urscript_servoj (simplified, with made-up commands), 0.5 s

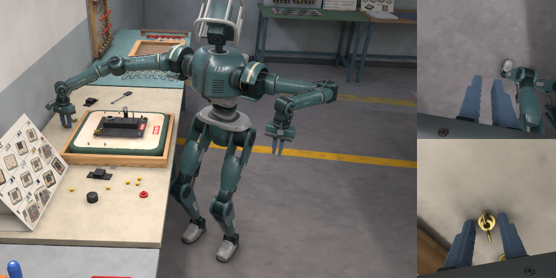R joints 82 61 -118 31 -61 69 -41, 437 -668 17, 0 0 -100, 11 -99 0, 31. L joints 72 102 -67 120 97 -93 26, 295 453 187, -1 -1 -100, 11 -99 1, 14. Torso joints 399. Base. Camera 1635 917 1030, -75 -44 -50, -53 85 4
right: servoj([1.4289, 1.0621, -2.0583, 0.5354, -1.0654, 1.2102, -0.7112])
right: rq_move(184)
left: servoj([1.2617, 1.7806, -1.1651, 2.1031, 1.6922, -1.6315, 0.4499])
left: rq_move(222)
set_torso([0.399])
set_base([0.000, 0.000, 0.0000])

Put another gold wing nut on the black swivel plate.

right: servoj([1.4282, 1.0616, -2.0581, 0.5342, -1.0649, 1.2103, -0.7118])
right: rq_move(233)
set_base([0.000, 0.000, -0.0001])
